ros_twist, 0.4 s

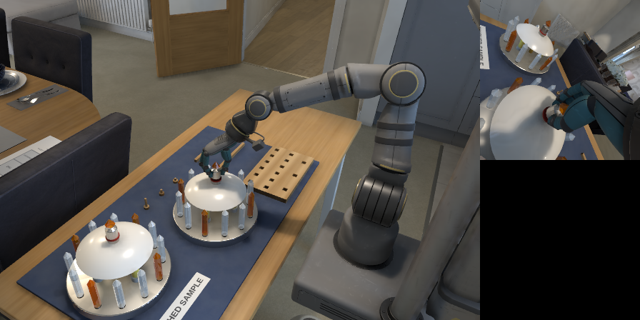R 460 62 989, 0 -1 -100, 83 55 -1, 18, tips 12 24 104, 20 54 106, 5 55 106. Base. Camera 49 745 1607, 36 -72 -59, -88 -47 4

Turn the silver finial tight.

twist: {linear: {x: 0.000, y: 0.003, z: -0.003}, angular: {x: 0.00, y: 0.01, z: -1.56}}
gripper: {position: 0.003}
thumb: {thumb_x: 0.000, thumb_y: 0.000, thumb_z: 0.000}
index: {index_x: 0.000, index_y: 0.000, index_z: 0.000}
middle: {middle_x: 0.000, middle_y: 0.000, middle_z: 0.000}
cmd_vel: {linear: {x: 0.000, y: 0.000}, angular: {z: 0.000}}
